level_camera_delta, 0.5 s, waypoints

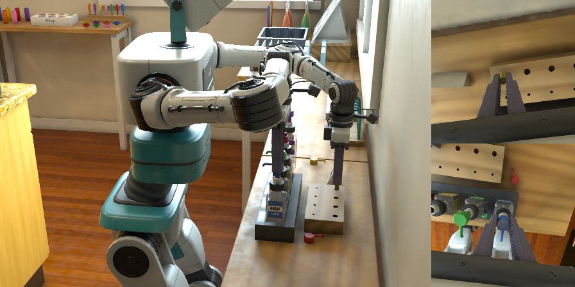R 146 618 1346, 1 100 0, -22 1 -98, 25. L 333 742 1512, 0 100 0, -20 0 -98, 11. Base. Camera 815, -1 38 92, 100 2 0

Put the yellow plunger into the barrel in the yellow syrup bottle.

R499500499500500501516 L480426497500500500496 B500500500
